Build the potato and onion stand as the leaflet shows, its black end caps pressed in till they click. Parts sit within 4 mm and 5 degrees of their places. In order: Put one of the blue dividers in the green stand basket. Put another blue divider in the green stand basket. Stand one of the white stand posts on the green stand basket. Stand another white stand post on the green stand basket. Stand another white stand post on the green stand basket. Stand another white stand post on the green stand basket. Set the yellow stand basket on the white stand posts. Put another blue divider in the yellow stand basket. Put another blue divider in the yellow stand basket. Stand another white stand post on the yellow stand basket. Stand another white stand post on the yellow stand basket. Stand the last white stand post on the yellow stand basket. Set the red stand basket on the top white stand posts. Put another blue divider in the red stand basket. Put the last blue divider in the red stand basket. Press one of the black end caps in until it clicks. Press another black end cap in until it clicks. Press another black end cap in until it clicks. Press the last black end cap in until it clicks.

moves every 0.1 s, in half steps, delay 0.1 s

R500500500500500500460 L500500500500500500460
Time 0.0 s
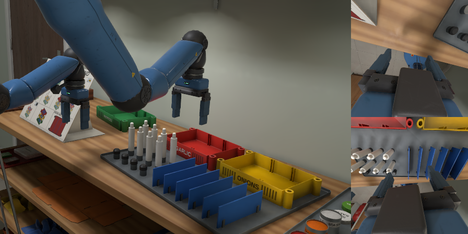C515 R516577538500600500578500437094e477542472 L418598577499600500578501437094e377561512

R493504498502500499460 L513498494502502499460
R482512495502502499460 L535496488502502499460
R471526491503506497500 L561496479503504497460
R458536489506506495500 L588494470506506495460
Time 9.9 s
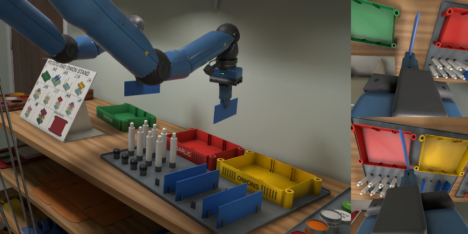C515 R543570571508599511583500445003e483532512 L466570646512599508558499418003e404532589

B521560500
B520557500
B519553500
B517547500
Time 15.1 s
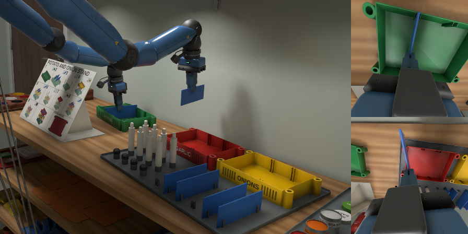C515 R521570618508599512583500445003e462532556 L441614695511599508556500417003e383530635

hold
hold
hold
hold
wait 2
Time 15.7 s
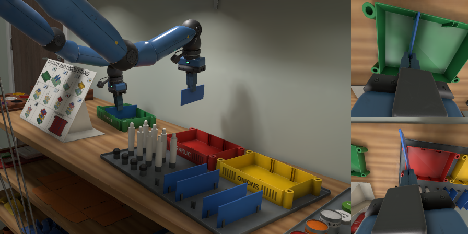C515 R521570618508599512583500445003e462532556 L441614695511599508556500417023e383530635

L500496500
L500480500
R499502499 L499462499
R494514503500506500500 L499454499
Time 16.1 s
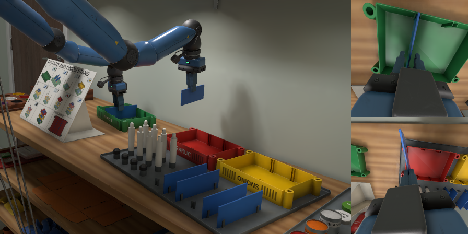C515 R521570618508599512583500445003e462532556 L441611695511599508556500417028e382533633

R487532507500514500500 L499452499
R476558513500524500500 L500432500
R471578519500532500500 L500416500
R469584521501534499500 L500428500
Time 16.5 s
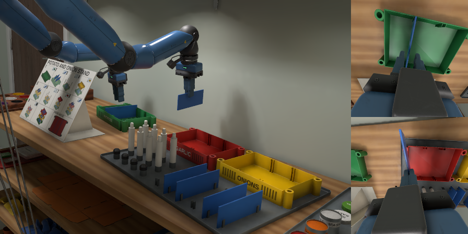C515 R517580620509599510575500434003e458534556 L441598695511599508556501417028e380536631

R469580518501532499500 L500454500
R476562513500526500500 L500478500
R483542509500518500500
R492520506
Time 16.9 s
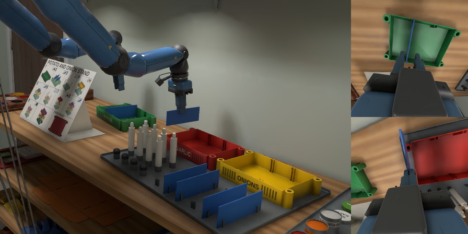C515 R512596624511599508559500419003e454536558 L441589695511599508556500417028e380535632

hold
hold
hold
hold
hold
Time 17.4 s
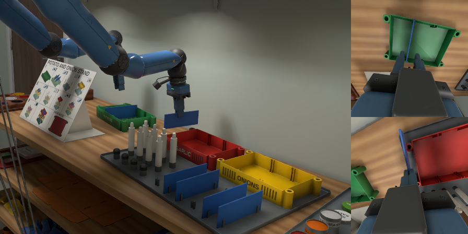C515 R511598624511599508557500418003e454536558 L441589695511599508556500417028e380535632

hold
L499498499
R500498497
hold
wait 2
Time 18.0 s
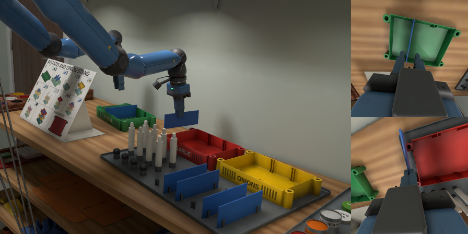C515 R511598624511599508557500418003e454536557 L441589695511599508556500417028e380535631

B500502500
B500508500
L499500501 B499517500
B499527500
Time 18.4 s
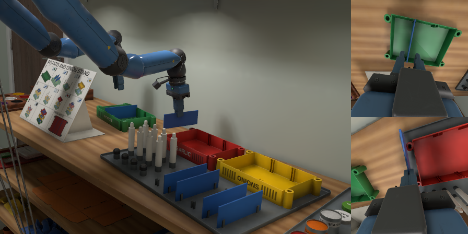C515 R509598626511599508557500418003e451536560 L439589697511599508556501417028e378535634

B499535500
B499543500
B498549500
B498553499
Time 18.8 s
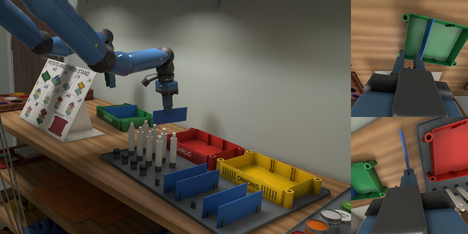C515 R495598639511599508557500418003e437536572 L425589710511599508556501417028e364535647

B498555499
B498558500
B498559500
B498557500
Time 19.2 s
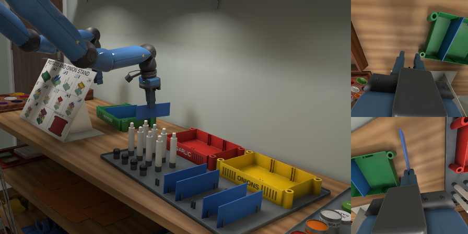C515 R476598656511599508557500418003e419536589 L407589727511599508556501417028e346535664

B498554500
R500500500 B499550500
B499545500
B499538500
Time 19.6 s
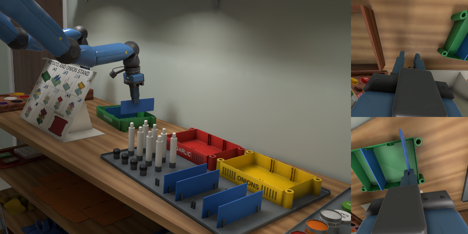C515 R459598672512599508557500418003e402536605 L389589743511599508556500417028e329535679

B499530500
B499522500
B499514500
hold
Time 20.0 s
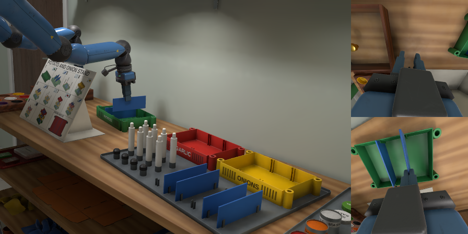C515 R452598679512599507557499418003e395536612 L382589750511599508556500417028e321535686

hold
hold
hold
hold
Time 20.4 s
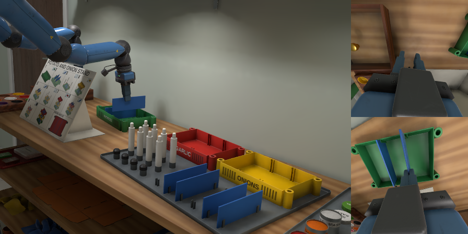C515 R452598678511599508557500418003e395536612 L383589749511599508556501417028e321535686

hold
hold
hold
hold
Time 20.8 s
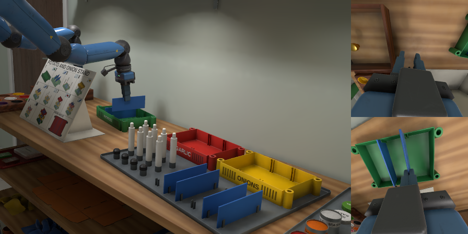C515 R452598679512599508557500418003e394536612 L382589750511599508556500417028e321535686

hold
hold
R500492500e500494500 L500492500e500494500
R499486501e500486500 L499486501e500486500
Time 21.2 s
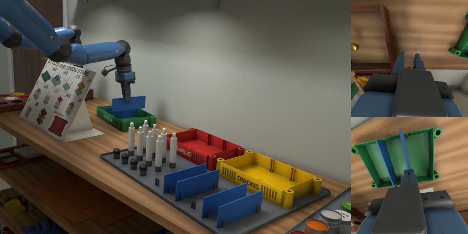C515 R452597678511599508557500418003e395536612 L382588749511599508556500417028e321535686

R497486500e500488500 L497488500e500488500
R499494499
hold
hold
